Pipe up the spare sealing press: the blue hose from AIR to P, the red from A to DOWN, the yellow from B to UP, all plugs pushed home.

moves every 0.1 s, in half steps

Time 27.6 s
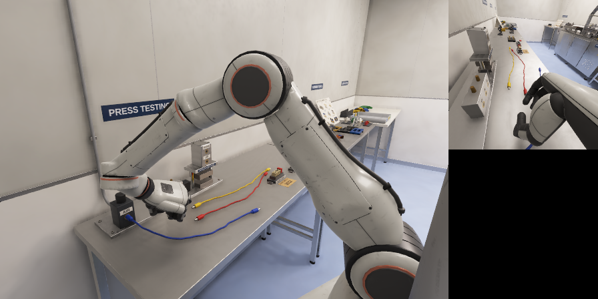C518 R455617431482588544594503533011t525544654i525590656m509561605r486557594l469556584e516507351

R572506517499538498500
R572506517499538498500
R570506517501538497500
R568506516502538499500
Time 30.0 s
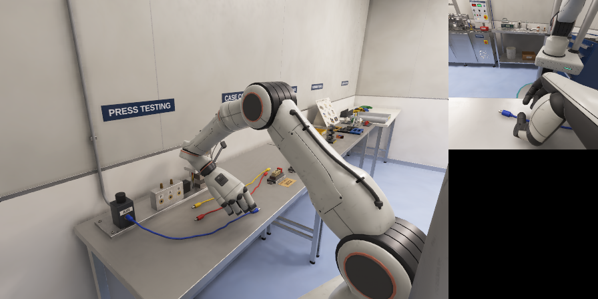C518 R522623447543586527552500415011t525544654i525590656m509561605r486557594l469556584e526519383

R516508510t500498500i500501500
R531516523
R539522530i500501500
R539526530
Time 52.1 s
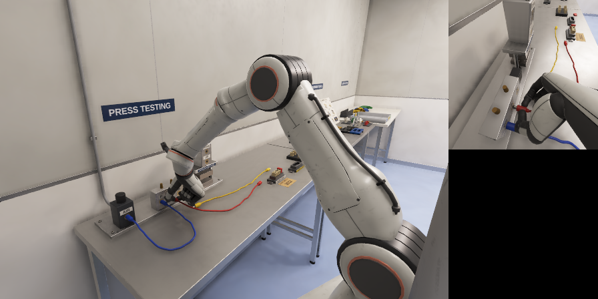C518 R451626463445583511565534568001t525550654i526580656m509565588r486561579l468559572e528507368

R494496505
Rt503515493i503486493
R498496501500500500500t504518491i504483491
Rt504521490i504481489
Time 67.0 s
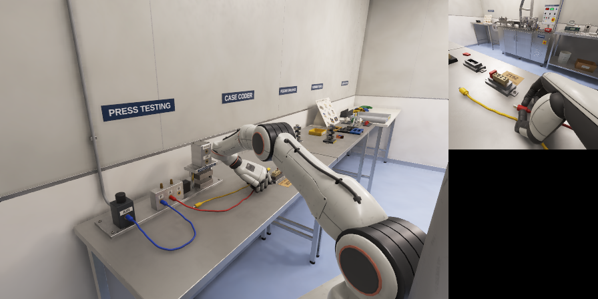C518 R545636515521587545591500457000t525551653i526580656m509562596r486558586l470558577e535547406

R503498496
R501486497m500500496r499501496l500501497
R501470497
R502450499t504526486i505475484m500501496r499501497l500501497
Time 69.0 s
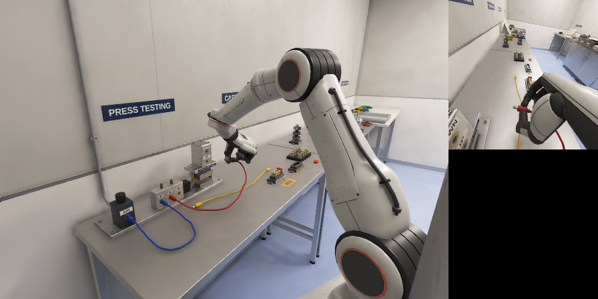C518 R514598501480591537588500548000t522551654i527579656m509564589r485561579l468560572e543503373

R457474479504462505500
R455474479505462506500
R455474484505464506500
R449476495505470506500
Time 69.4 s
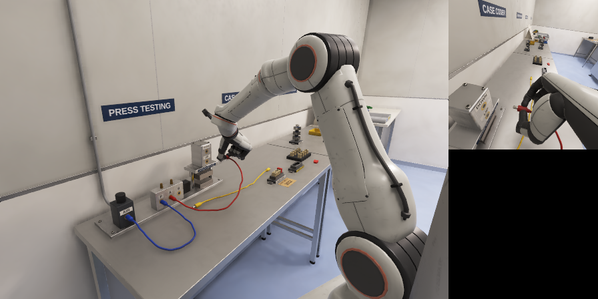C518 R503592498467589533571500570000t522551654i527579656m509564589r485561579l468560572e547498366

R445480506504474505500
R450490517504484503500
R462494523
R478496515501498502500t507527484i504476484
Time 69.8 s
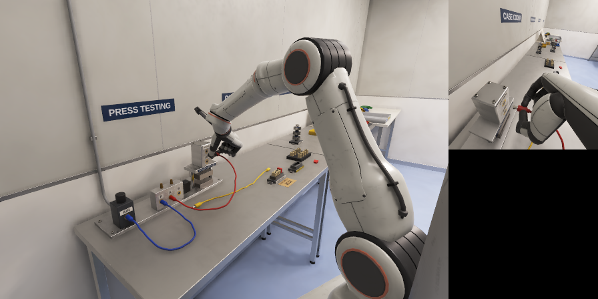C518 R492591502463588531564500577000t522551654i527579656m509564589r485561579l468560572e545500368

Ri505476484
hold
Rt506523487i503479488m500500498r500501499l501500499
Rt506519490i504483491m500501497r500502498l500501498
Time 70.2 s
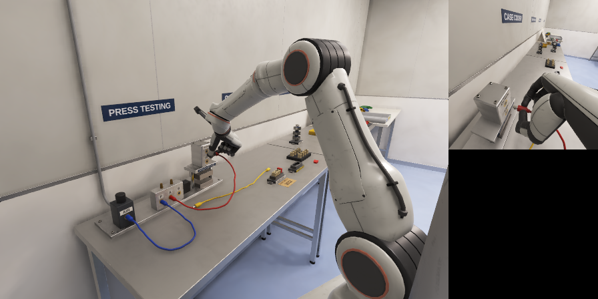C518 R492591502462587531564500577000t523551654i527579656m509565588r485562578l468560571e545500368

Rt505515493i502487494
R502498499t504514493i501488494m500500499l501500500
Rm500499502r500500501l501499501
hold
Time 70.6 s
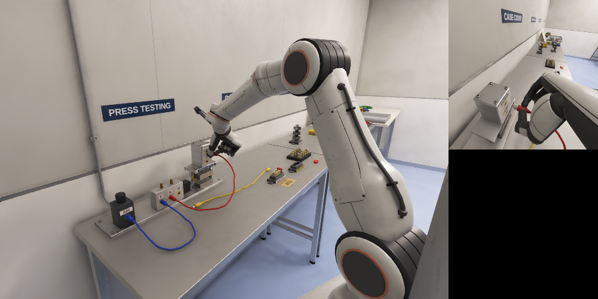C518 R492591502462587531564500577000t525551654i526580657m509564587r486562578l468560571e545500368

hold
hold
hold
R491498509498508496500m500500501r500499501l501500501
R479496517495516494500
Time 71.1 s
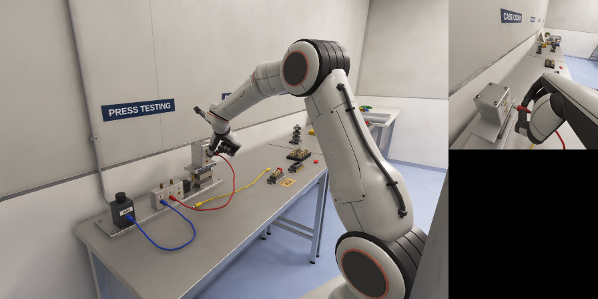C518 R492590503464588532566500575000t525551654i526580657m509564588r486562579l468560571e544501369

R476498516496512495500t503515493i503486493
R483498510498506496500t503518491i503484490
R490496507t503521489i504481488
R490498507t503518491i503484491
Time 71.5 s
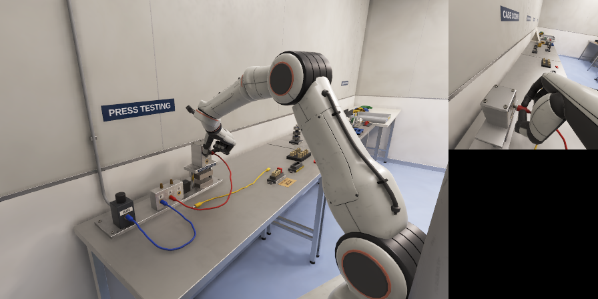C518 R487591505469590531570500571000t524551654i526580656m509564589r486561579l468560572e539505373

R494498505501500502500t503514494i503487494m500500499r500501499
Rt504516492i503485492r500500499
Rt505519490i504482490
Rt505522489i504480488m500500501
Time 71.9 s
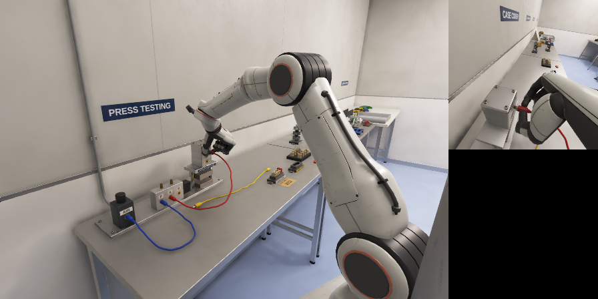C518 R487590506468589532570500571000t523551654i526580656m509564588r486562579l468560572e539505374

Rt506525487i505477486r499500500
Rt506527485i505475484
R496498502t507528484i506474483
R501498497
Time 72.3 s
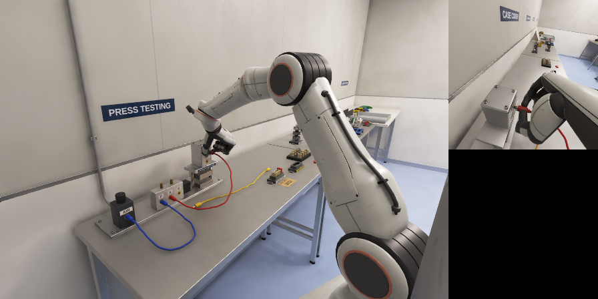C518 R487590506468589532570500571000t523551654i526580656m509564589r485561579l468560572e539505374

R507498492t506528484
R513498490
R515496489t505526486i505477485m500500499
R509498491t504522488i504480488m500501497r500501498l500501499
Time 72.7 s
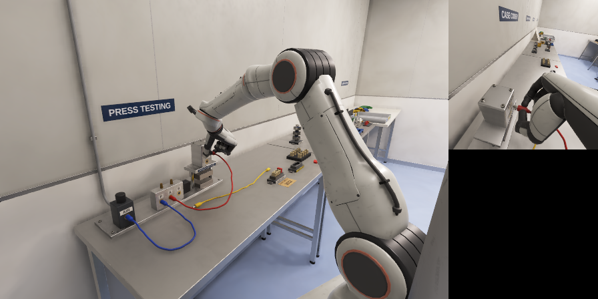C518 R489590504468589532570500571000t524551654i526580656m509564588r485561579l468560572e540504372

Rt503518491i503484491r500501497l500501498
Rt503513494i502488494r500501498
Rm500499501l501499500
Rr500500501l501499502
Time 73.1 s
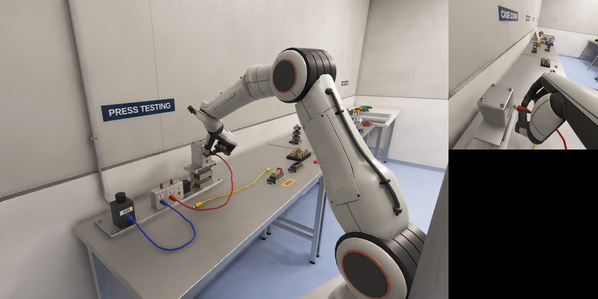C518 R489591504468589532570500571000t524551654i526580657m509565587r485562577l468560570e540503372

hold
R504496498
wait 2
Rm500500501r500499501
R502498499
hold
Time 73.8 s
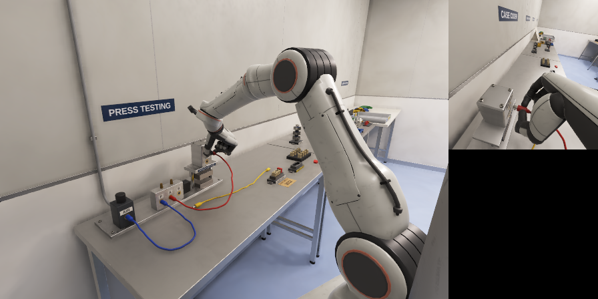C518 R489590504468589532570500571000t524551654i526580657m509564588r486561579l468560572e540503372

R496496502500496500500
R492492506500492500500
R492494506500494500500
R494496505500496500500
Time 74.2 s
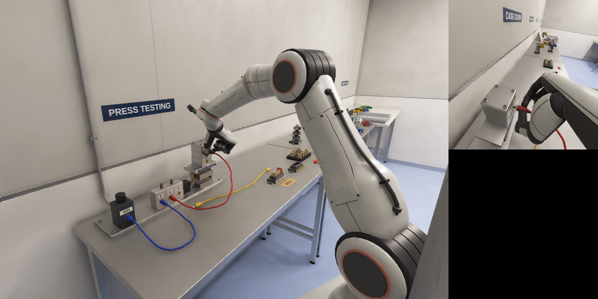C518 R488590505467589530567500574000t524551654i526580657m509564588r486561579l468560572e540504372

R493498503
R493498503
R495498503t502514493i502486492m500500501
Rt502517491i503483490
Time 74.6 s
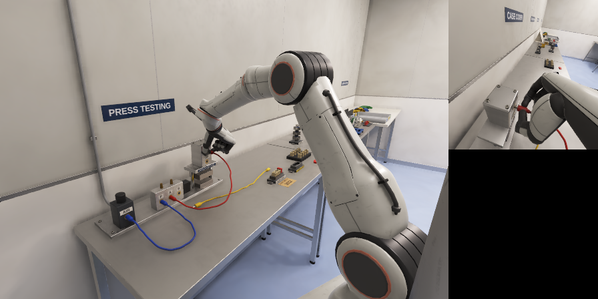C518 R487590506467589530567500574000t524551654i526580657m509564589r486561579l468560572e540505373

Rt503520489i504481488
Rt504523488i505478487
R497496499t504526486i505476485
Rt505528484i506474482
R496496500
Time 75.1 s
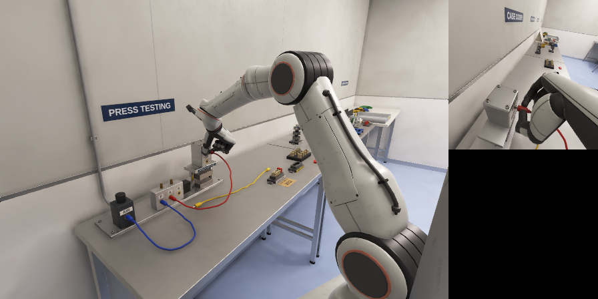C518 R487590506467589530567500574000t524551654i526580657m509564589r486561579l468560572e540505373

R488496503i506473482
R481496507
R477496509
R477496509
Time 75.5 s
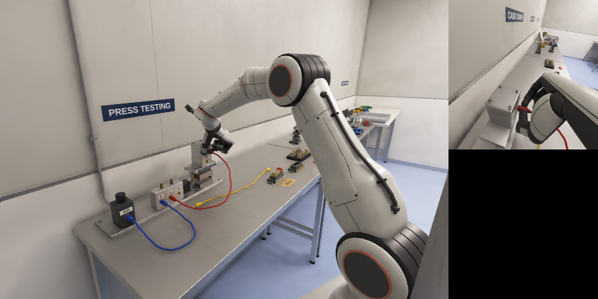C518 R485590507467589530567500574000t522551654i526580657m509564589r486561579l468560572e539506375

R474496510
R474498510
hold
hold
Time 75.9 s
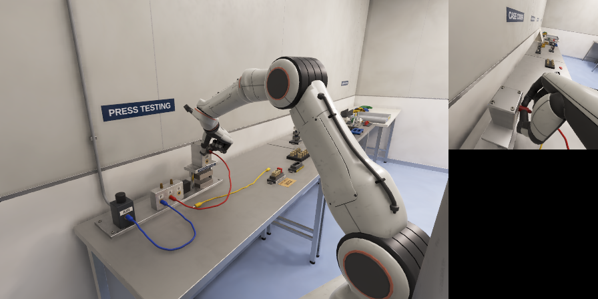C518 R484590508467589530568500574000t521552653i526580657m509564589r486561579l468560572e538507376

hold
R490496503
R499498498
R505498496
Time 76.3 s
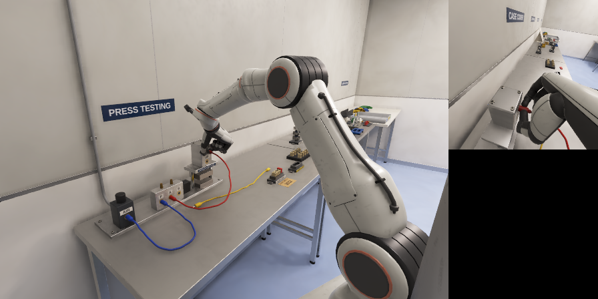C518 R484590508466589530567500574000t522552654i526580657m509564589r486561579l468560572e538506375

R506498495
hold
hold
Rt504521489i504479487
Rt501508497i501492496
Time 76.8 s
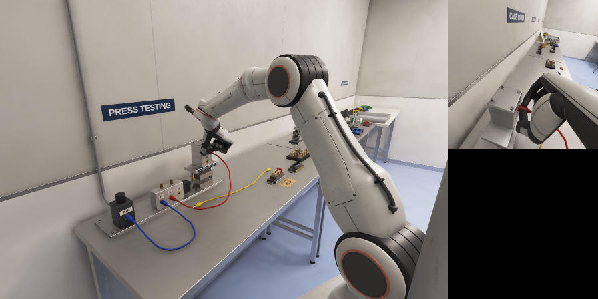C518 R485590508467589530567500574000t523551654i526580657m509564589r486561579l468560572e538506375

Rt500499500i499500500
Rt500499500i499501500
Rt500498500i500502500
Rt500498499i500502499
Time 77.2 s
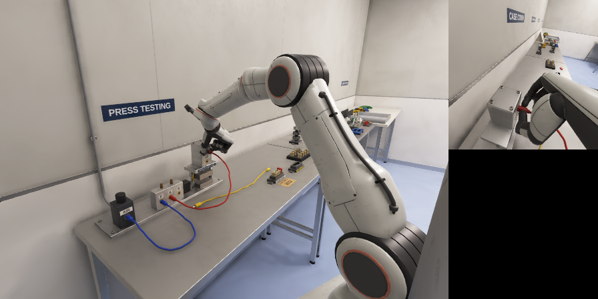C518 R485590508467589530567500575003t523549655i525582657m509564589r486561579l468560572e539506375

Rt500495499i499507499m500499502r500499502l500499502
Rt501492500i499509499m500499508r500500505l502496504
Rt501496501i499506500m500499508r500498505l502497508
Rt501499501i500501500m500500509r500495506l501499505
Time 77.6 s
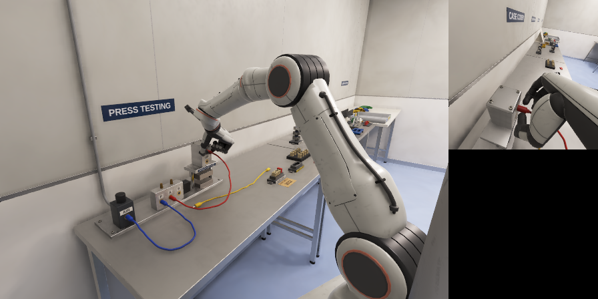C518 R485590507467589530567500574013t523542654i525591656m509563596r486560584l469556576e539506375

Rm500499508r500497506l500500503
Rt501501500m500498506r500498505l500500502
R500498500m500500503l501500502
R502498499m500500502r500500503l501500502
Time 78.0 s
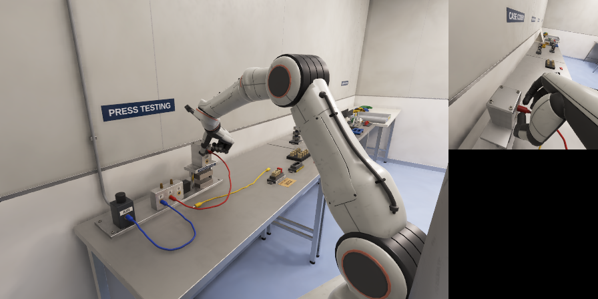C518 R485590508467589530567500574011t524543655i525590656m509561604r486556590l469556581e539506375

R505496496r500500503l501500502
R515492489l500500502
R522484481r500501502l500500502
R525464477
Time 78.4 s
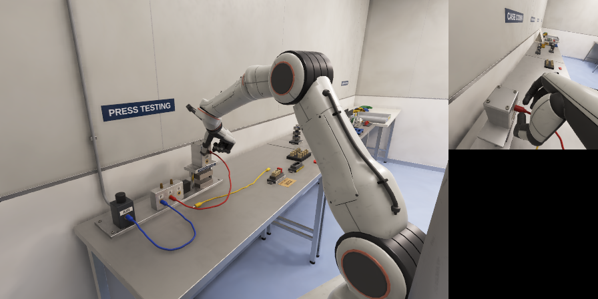C518 R487589506467589530567500574011t524544655i525590656m509561605r486556593l469556583e540504373

R521448474502496499500l501499501
R513452472507486497500l501499501
R501466469513476494500
R493478468514472493500
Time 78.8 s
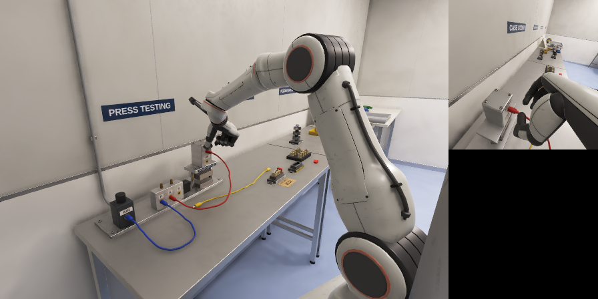C518 R490580500466588532559494580011t524544655i525590656m509561605r486557594l470555585e546498364

R491488467514470493500
R491498467513468496500
R493504466512466497500
R493508466512464497500
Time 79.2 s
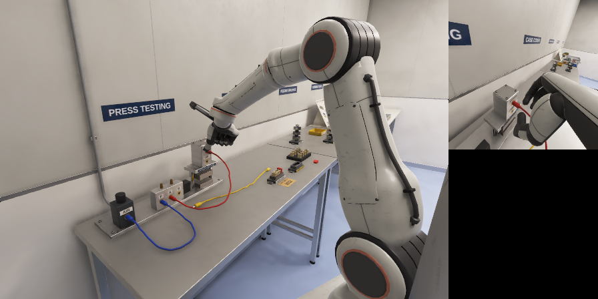C518 R487579493462587532538483591011t524544655i525590656m509561605r486557594l470555585e551493357

R491510467510464497500
R490512465506466499500
R490514465504464500500
R493516466503464501500
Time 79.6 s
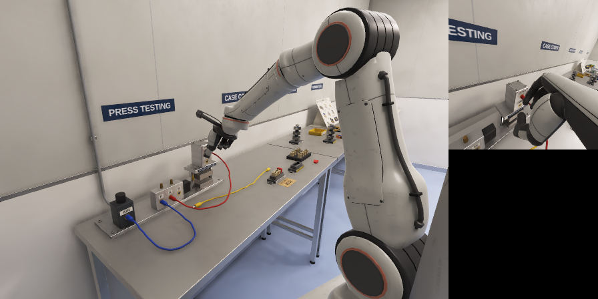C518 R484581486456586527512476596011t524544655i525590656m509561605r486557594l470555585e554492353

R493518466503464501500
R492518469500464500500
R490518469498464501500
R492522469496464500500
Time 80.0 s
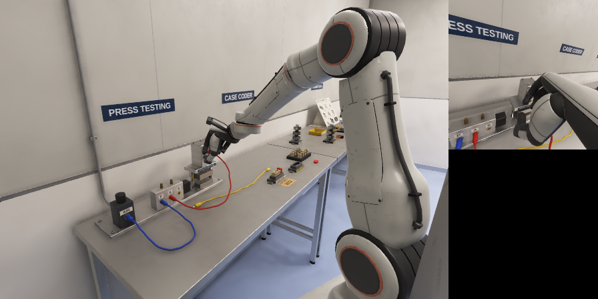C518 R481585478451586515485475596011t524544655i525590656m509561605r486557594l470555585e556492354

R491520471496464500500
R489520472493464499500
R490520474492464497500
R491522476492464497500
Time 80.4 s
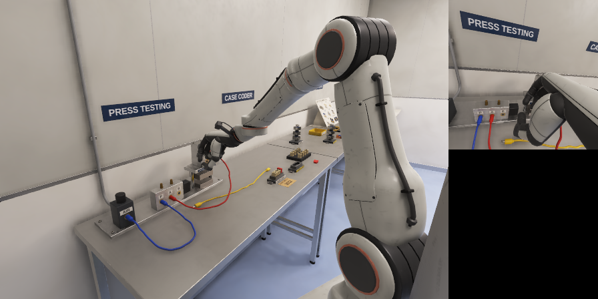C518 R478590471451587497460480589011t524544655i525590656m509561605r486557594l470555585e556493359

R490524478492464497500
R490530478491466495500
R491536482490468494500
R497552488488468493500
